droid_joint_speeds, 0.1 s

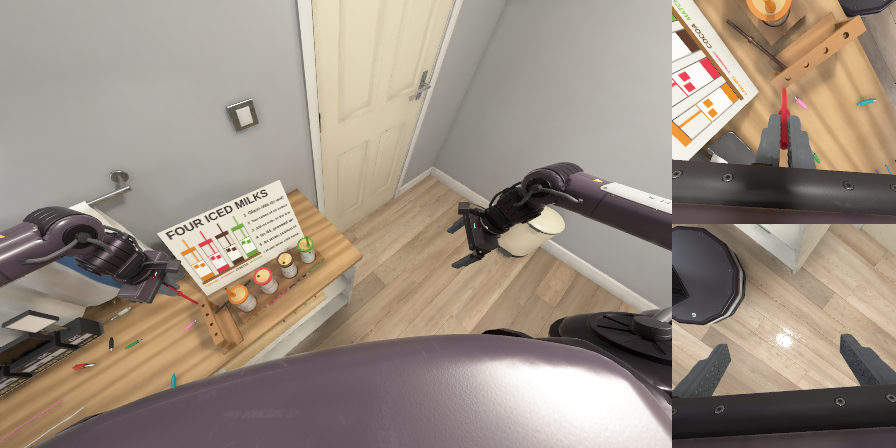R joints 42 89 -62 103 -62 8 33, 386 -418 250, 9 25 -96, 94 -34 0, 110. L joints 89 76 -109 107 -70 -6 17, 400 380 245, 1 0 -100, -97 23 -1, 7. Torso joints 892. Base. Camera 125 -13 833, 57 -10 -82, -18 -98 0

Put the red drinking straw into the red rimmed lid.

[0.03, 0.04, 0.03, 0.05, -0.05, 0.02, 0.03, 0.00, 0.27, -0.66, -0.08, -0.26, -0.11, 0.15, 0.02, 0.96, -0.027, 0.000, 0.000, 0.00]
